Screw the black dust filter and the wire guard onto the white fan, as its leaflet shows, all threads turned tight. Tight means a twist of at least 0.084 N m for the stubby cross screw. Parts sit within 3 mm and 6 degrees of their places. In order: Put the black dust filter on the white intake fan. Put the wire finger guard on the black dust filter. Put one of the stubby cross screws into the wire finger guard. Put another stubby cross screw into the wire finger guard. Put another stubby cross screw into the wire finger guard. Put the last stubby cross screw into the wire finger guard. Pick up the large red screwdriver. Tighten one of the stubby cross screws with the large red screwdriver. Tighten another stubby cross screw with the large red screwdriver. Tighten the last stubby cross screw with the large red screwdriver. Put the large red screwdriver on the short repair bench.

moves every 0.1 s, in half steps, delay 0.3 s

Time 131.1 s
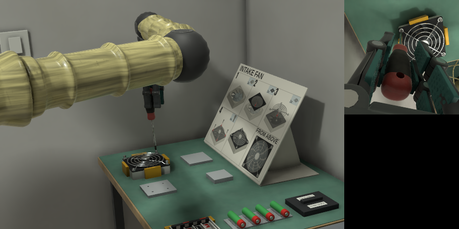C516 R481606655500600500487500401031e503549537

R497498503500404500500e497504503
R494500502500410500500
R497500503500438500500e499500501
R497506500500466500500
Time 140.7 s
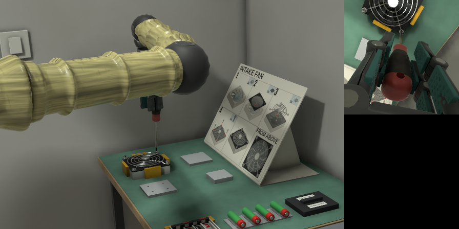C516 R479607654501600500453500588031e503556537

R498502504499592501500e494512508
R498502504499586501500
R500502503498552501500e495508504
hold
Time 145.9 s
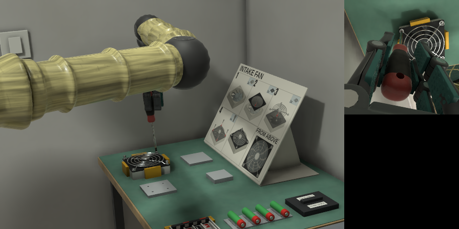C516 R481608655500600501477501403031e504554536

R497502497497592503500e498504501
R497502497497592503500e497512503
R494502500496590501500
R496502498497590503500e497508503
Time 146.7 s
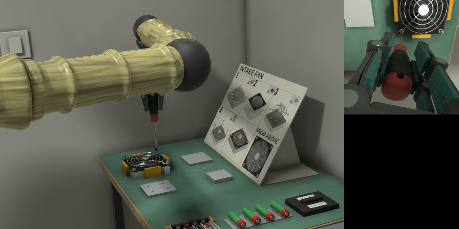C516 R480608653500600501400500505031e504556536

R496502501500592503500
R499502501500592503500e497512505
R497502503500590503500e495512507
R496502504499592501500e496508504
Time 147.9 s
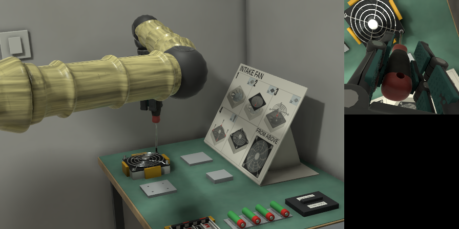C516 R479608655500600500549500587031e502560538

R499494501499482501500
R499490499499462501500e500496500
R499490496500438500500e503496497
R500494497500418500500e503494495
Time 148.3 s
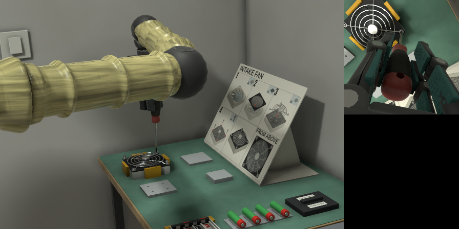C516 R479608655500600501557499582031e502560538

R500496497500408500500e501492499
R502498496500404500500e503492497
R500500494501404499500e506496492
R502498493501408499500
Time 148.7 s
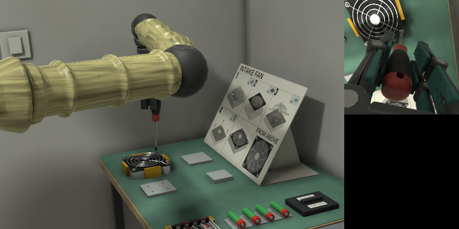C516 R479606655500600500518500598031e503558538

R504498496500406500500e503492497
R503498497500406500500e502498499
R502502499500406500500
R503498497501406499500e503490500
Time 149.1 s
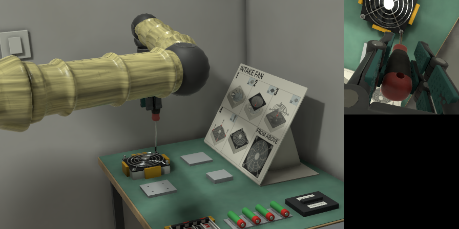C516 R479607654500600500449500586031e504557536

R504498499501406499500e501496501
R504500502500406500500e500500497
R504498502500408500500e500496500
R504500502500404500500e500494500
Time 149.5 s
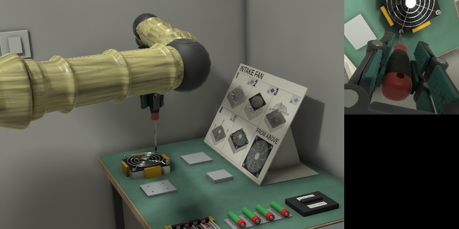C516 R480606653500600500409500541031e504555536

R503500500501406499500e500496503
R501496501501406499500e500496500
R500498503501408499500
R502500506500406500500e497494503
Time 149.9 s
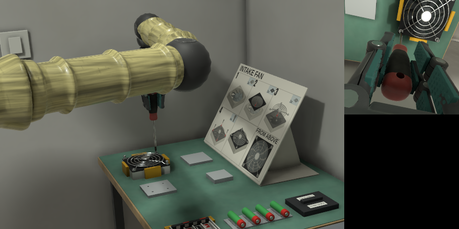C516 R481607653500600500404500472031e504555536

R502498506500406500500e495500507
R500500503501406499500e498502504
R498498504501406499500
R500498506500406500500e495496507
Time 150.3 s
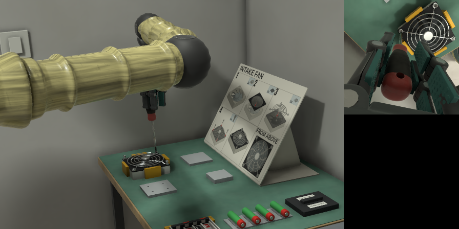C516 R481606654500600500452500412031e504553536

R498498504500406500500
R496502501501406499500e500498503
R496496501501406499500e498500504
R494500502500410500500
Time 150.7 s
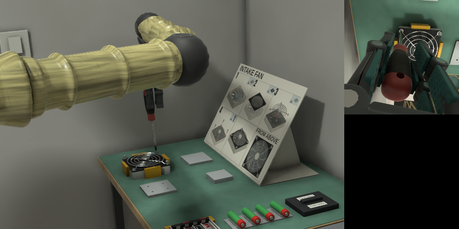C516 R481606655500600500521500402031e503553537

R497502503500438500500e498500501
R499504501500468500500
R499506499500486500500
R500508500500502500500
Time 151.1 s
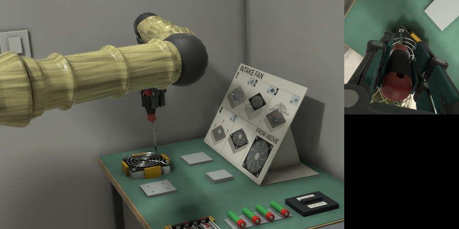C516 R481606656500600500579500438031e503552538

R500508500500538500500e500504500
R501504499500572500500e502506496
R502504496500590500500e503508495
R504504499499592501500
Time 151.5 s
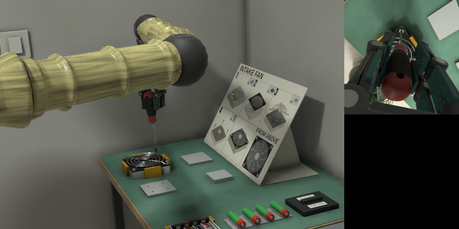C516 R480608656500600500586500449031e503553538

R503504497499592501500e502506496
R500502494500592500500e505512493
R502502493500592500500
R502502496499592501500e502502496
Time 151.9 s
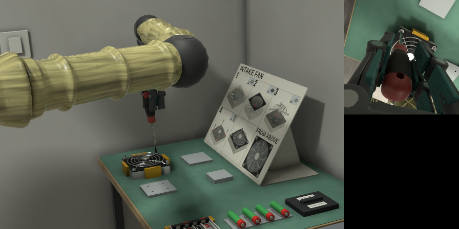C516 R481608655500600500542500409031e503553537

R502502496498592501500e500510500
R497502497497590500500
R499502496499590501500e500504503
R498502494498592501500e502508499
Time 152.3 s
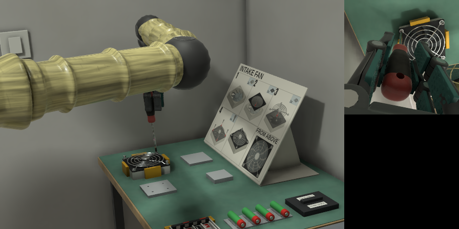C516 R481608655500600501475501403031e504554536

R496502495498592501500e500510500
R493502498497590500500
R493502498497590500500e497506503
R495502497499590501500
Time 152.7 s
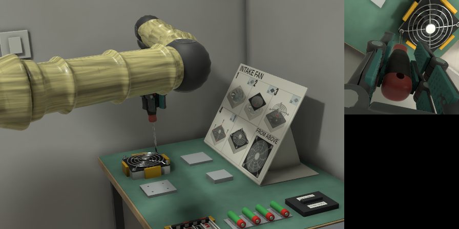C516 R481608654500600501419501441031e504556535

R497502500497592503500e496510504
R496502501497586503500
R494502500498556501500
R497502500499522501500
